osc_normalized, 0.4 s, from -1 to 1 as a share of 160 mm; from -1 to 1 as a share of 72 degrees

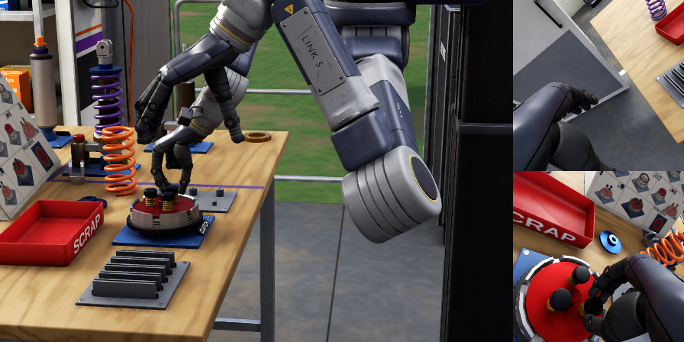R 462 -137 88, 0 -1 -100, 95 -32 0, 20, tips 15 29 125, 24 64 126, 7 64 126, -10 40 66, -22 39 59. L 305 369 328, 0 0 -100, -100 0 0, 96, tips 15 12 123, 21 -106 124, 4 -106 125, -13 -107 122, -28 -104 102. Base. Camera 61 1433 603, 14 -95 -29, -99 -15 -1

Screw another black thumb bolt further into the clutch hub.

[0.002, 0.003, -0.003, 0.002, 0.004, -0.005, 0.95, 0.015, 0.125, -0.051, -0.013, -0.043, -0.014, 0.001, -0.037, -0.020, 0.000, 0.000, -0.020, 0.005, 0.006, -0.013, 0.000, 0.000, 0.000, 0.000, 0.000, 0.000, -1.00, 0.000, 0.000, 0.000, 0.000, 0.000, 0.000, 0.000, 0.000, 0.000, 0.000, 0.000, 0.000, 0.000, 0.000, 0.000, 0.000, 0.000, 0.000]
